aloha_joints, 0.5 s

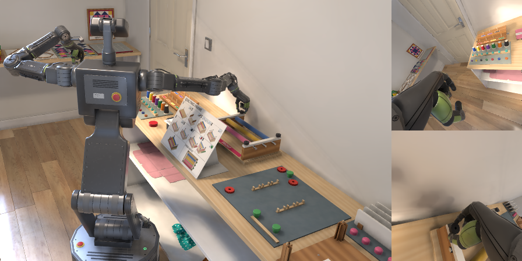R joints 65 68 -71 54 48 -83 94, 428 -709 926, 0 0 -100, -25 -97 0, 15, tips 16 25 125, 15 66 126, 7 45 69, -10 42 62, -22 41 56. L joints 83 73 -49 126 86 -89 36, 400 267 1168, 0 -1 -100, -96 27 0, 16, tips 17 -26 107, 17 -69 108, 6 -44 74, -10 -40 66, -22 -39 60. Torso joints 460. Base. Camera -1781 -431 1857, 90 0 -44, 3 -100 6
[1.450, 1.266, -0.856, 2.199, 1.509, -1.555, 0.637, 0.16, 0.017, -0.026, 0.107, 0.017, -0.069, 0.108, 0.006, -0.044, 0.074, -0.010, -0.040, 0.066, -0.022, -0.039, 0.060, 1.142, 1.194, -1.243, 0.943, 0.838, -1.442, 1.647, 0.16, 0.016, 0.025, 0.125, 0.015, 0.066, 0.126, 0.007, 0.045, 0.069, -0.010, 0.042, 0.062, -0.022, 0.041, 0.056, 0.460, 0.000, 0.000, 0.000]

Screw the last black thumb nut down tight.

[1.450, 1.266, -0.856, 2.199, 1.509, -1.555, 0.637, 0.16, 0.017, -0.026, 0.107, 0.017, -0.069, 0.108, 0.006, -0.044, 0.074, -0.010, -0.040, 0.066, -0.021, -0.039, 0.059, 1.142, 1.194, -1.243, 0.942, 0.838, -1.442, 1.647, 0.08, -0.001, 0.031, 0.124, 0.032, 0.060, 0.125, 0.007, 0.045, 0.068, -0.010, 0.042, 0.062, -0.022, 0.041, 0.056, 0.460, 0.000, 0.000, 0.000]
